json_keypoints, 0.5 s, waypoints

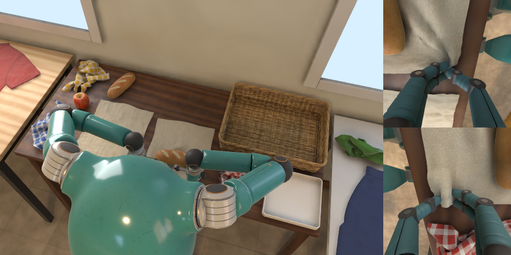R 263 -112 777, 3 0 -100, 100 1 3, 18, tips 0 -19 145, 12 16 146, -12 18 146. L 259 122 778, 0 -1 -100, -100 0 0, 0, tips 0 5 145, 12 -4 147, -12 -5 147. Base. Camera -331 -261 2050, 56 15 -81, 29 -96 2
{"right": {"points": [259.4, -112.8, 896.8, 243.7, -112.6, 776.3, 282.2, -112.1, 777.4], "thumb": [0.0, -18.7, 144.8], "index": [11.5, 16.0, 146.5], "middle": [-11.5, 17.8, 146.2]}, "left": {"points": [259.3, 122.4, 898.3, 248.9, 121.6, 778.3, 268.9, 121.5, 778.3], "thumb": [0.0, 5.0, 145.3], "index": [11.5, -3.8, 146.8], "middle": [-11.5, -4.7, 146.6]}, "base": [0.0, 0.0, 0.000]}

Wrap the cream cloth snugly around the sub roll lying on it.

{"right": {"points": [263.2, -113.2, 893.5, 255.3, -113.1, 773.1, 280.3, -112.8, 774.1], "thumb": [0.0, -13.3, 145.5], "index": [11.5, 6.9, 146.5], "middle": [-11.5, 10.6, 146.2]}, "left": {"points": [259.2, 122.5, 896.9, 248.6, 121.9, 777.0, 268.7, 121.8, 776.9], "thumb": [0.0, -23.9, 126.0], "index": [11.5, 20.2, 133.2], "middle": [-11.5, 18.0, 133.2]}, "base": [-0.3, -0.1, 0.000]}
